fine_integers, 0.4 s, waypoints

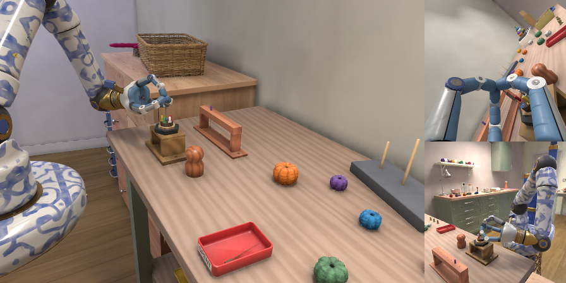R 455 14 151, 42 -88 21, -2 -24 -97, 1, tips 0 -7 132, 9 5 133, -8 4 133. Base. Camera 135 -683 391, 50 75 -43, 84 -54 3
45494,1411,15149,-5113,17577,-22349,110,0,-690,13163,872,483,13283,-782,398,13293,0,0,0

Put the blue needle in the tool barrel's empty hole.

45506,1455,13159,-5117,17590,-22340,0,0,-435,12974,383,345,12970,-374,267,13076,-15,6,0
